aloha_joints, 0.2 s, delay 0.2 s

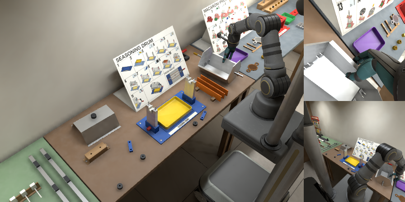R joints 26 32 -5 99 0 48 54, 436 -197 54, -5 56 -83, 7 -83 -56, 27, tips 13 20 105, 20 59 106, 5 59 106. Torso joints 519. Base. Camera -240 1039 1116, 50 -48 -72, -69 -72 -1
[0.461, 0.552, -0.089, 1.729, 0.006, 0.833, 0.948, 0.33, 0.013, 0.020, 0.105, 0.020, 0.059, 0.106, 0.005, 0.059, 0.106, 0.519, 0.000, 0.000, 0.000]

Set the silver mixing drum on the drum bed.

[0.452, 0.560, -0.088, 1.749, 0.006, 0.804, 0.958, 0.33, 0.013, 0.020, 0.105, 0.020, 0.059, 0.106, 0.005, 0.059, 0.106, 0.519, 0.000, 0.000, 0.000]
